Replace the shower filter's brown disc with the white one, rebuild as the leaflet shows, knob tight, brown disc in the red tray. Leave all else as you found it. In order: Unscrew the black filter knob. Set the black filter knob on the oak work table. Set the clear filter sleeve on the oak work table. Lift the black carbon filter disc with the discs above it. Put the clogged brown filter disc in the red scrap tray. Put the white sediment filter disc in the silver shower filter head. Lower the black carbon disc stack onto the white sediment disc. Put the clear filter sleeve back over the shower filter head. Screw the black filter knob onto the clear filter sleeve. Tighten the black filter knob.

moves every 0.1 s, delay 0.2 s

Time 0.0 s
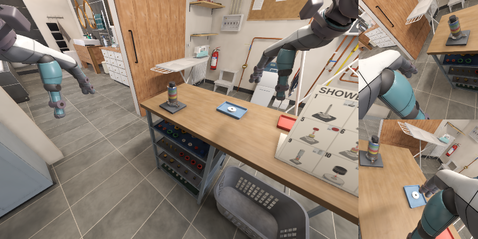C537 R571534350500600500495500600119t521486652i530630654m506630655e657537269 L418538334501600500505500400119t522514652i530370654m506370654e334536249

hold
Le499497498
Le498489494
Le497487492
Le497485491
Le497486491
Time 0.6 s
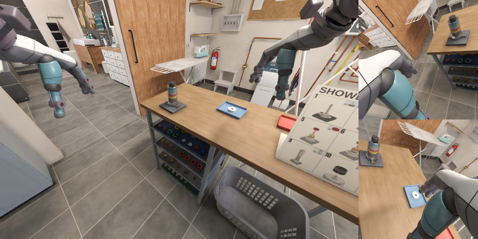C537 R571534350500600500495500600119t521486652i530630654m506630655e657536269 L418538334501600500506500400119t522514652i530370654m506370654e333532248

L500500500e497485491
Le497487492
Re500499500 Le498488492
Le498489492
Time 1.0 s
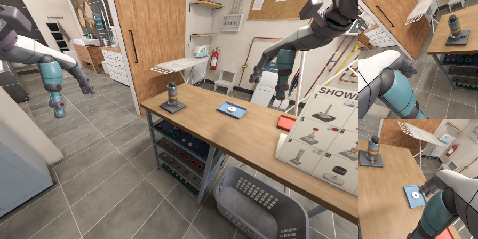C537 R571535350500600500495500600119t521486652i530630654m506630655e657536269 L418538334501600500505500400119t522514652i530370654m506370654e332528245

Le499488493
Re500501501 Le498486493
Le500488494
Le499490493
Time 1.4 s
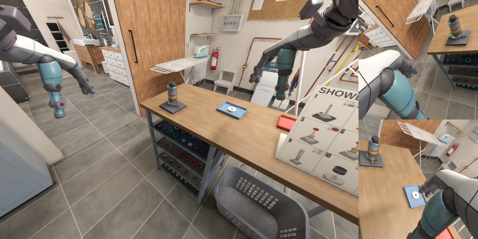C537 R571535350500600500495500600119t521486652i530630654m506630655e657536269 L418538334501600500506500400119t522514652i530370654m506370654e332524242

Le499489493
hold
hold
hold
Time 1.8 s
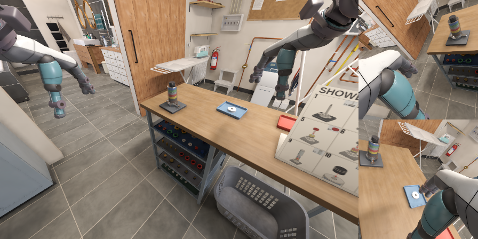C537 R571535350500600500495500600119t521486652i530630654m506630655e657537269 L418538334501600500506500400119t522514652i530370654m506370654e332519240

hold
hold
Re502495497
Re503488494
Re505486491
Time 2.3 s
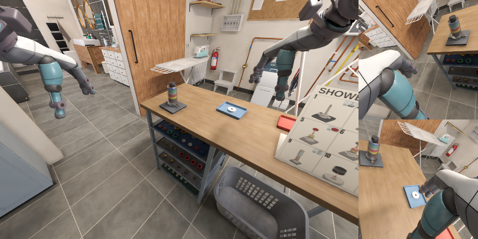C537 R571535350500600500495500600119t521486652i530630654m506630655e657537269 L418538334501600500506500400119t522514652i530370654m506370654e331518239

Re504487492
Re504487492 Le500500500
Re504487492
Re504485492 L500500500
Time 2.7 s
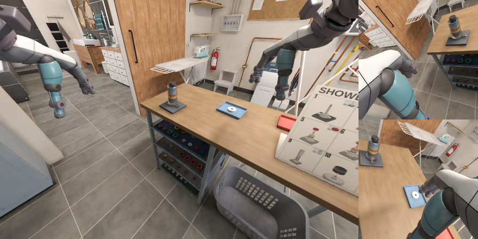C537 R571534350500600500495500600119t521486652i530630654m506630655e658531266 L418538334501600500506500400119t522514652i530370654m506370654e332518240

hold
Re502494496
hold
hold
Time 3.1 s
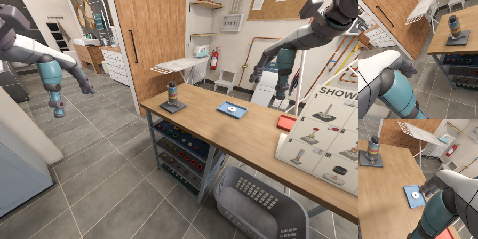C537 R571534350500600500495500600119t521486652i530630654m506630655e659526264 L418538334501600500506500400119t522514652i530370654m506370654e332518239

hold
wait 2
Li499500500m500502500
Li497500500m500524498
Li494500500m500554482
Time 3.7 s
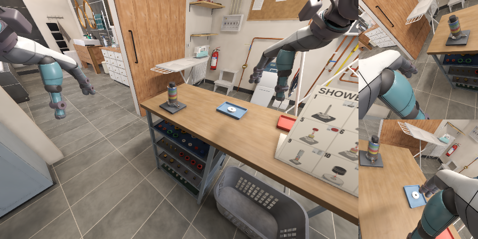C537 R571535350500600500495500600119t521486652i530630654m506630655e659526263 L418538334501600500506500400119t522514652i530370654m506370654e331518239

Li493500499m502566454
Lm503548449
Lm502521463
hold
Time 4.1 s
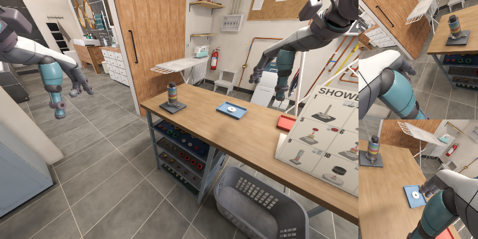C537 R571535350500600500495500600119t521486652i530630654m506630655e659526263 L418538334501600500506500400087t522514652i522373654m508440613e331518239

Lm500502492
Lm500500494
Ri499500500m500498500
Ri497500500m500476498
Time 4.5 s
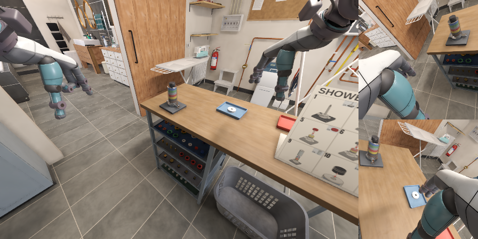C537 R571535350500600500495500600119t521486652i530630654m506630655e659526263 L418538334501600500506500400083t522514652i522374654m508446596e331518239

Ri494500500m501446482
Ri493500499m502433454
Rm502452449
Rm502479463
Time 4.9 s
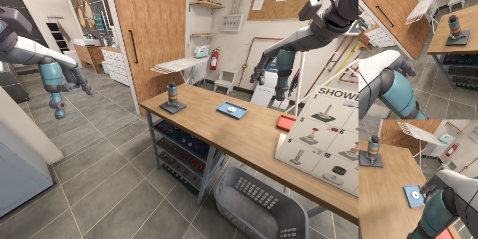C537 R571535350500600500495500600102t521486652i525629653m506588645e659526263 L418538334501600500506500400084t522514652i522374654m508445593e331518239

hold
Rm500498492
Rm500500494
hold
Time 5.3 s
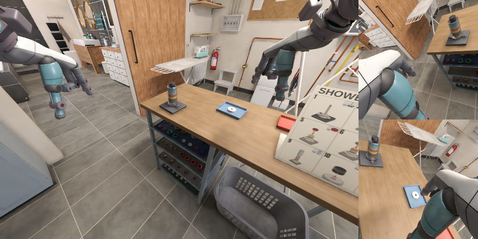C537 R571535350500600500495500600083t521486652i522625654m508554597e659526263 L418538334501600500506500400084t522514652i522374654m508445593e331518239

B501502499
B502504498
B502506496
B503507495
